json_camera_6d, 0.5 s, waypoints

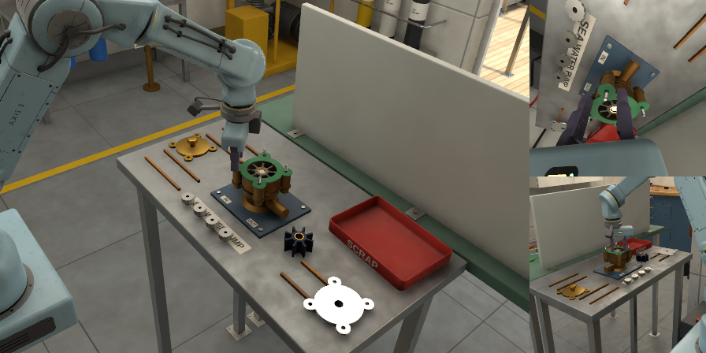R -54 -48 1063, -4 80 60, 11 -60 79, 37. Base. Camera 717, 4 -80 -60
{"arm": {"position": [-0.054, -0.048, 1.063], "rotation": [-0.993, -0.098, 0.062, 0.108, -0.597, 0.795], "gripper": 0.037}, "base": [0.000, 0.000, 0.000]}

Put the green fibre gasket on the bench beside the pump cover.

{"arm": {"position": [-0.055, -0.031, 1.070], "rotation": [-0.993, -0.096, 0.062, 0.108, -0.598, 0.794], "gripper": 0.031}, "base": [0.000, 0.000, 0.000]}
